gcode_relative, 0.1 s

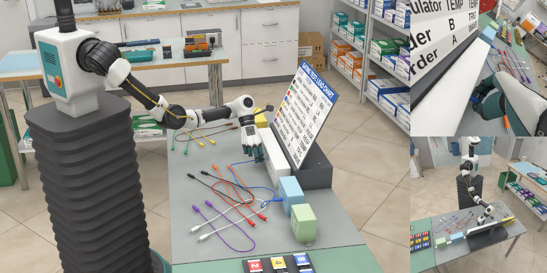R 437 -515 38, 9 -7 -99, -64 -76 0, 5, tips 13 36 124, 24 58 125, 6 55 125, -9 40 58, -21 41 53. Base. Camera -852 -1593 969, 61 66 -44, 71 -70 -6

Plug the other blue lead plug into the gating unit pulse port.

G91 G1 X2.6 Y-1.5 Z0.3 A-0.3 B-0.2 C0.3 S0.0
M100 (thumb) -0.3 1.1 0.0
M100 (index) 0.1 -1.1 0.2
M100 (middle) -0.6 -0.9 0.2
M100 (ring) -0.9 1.2 -1.0
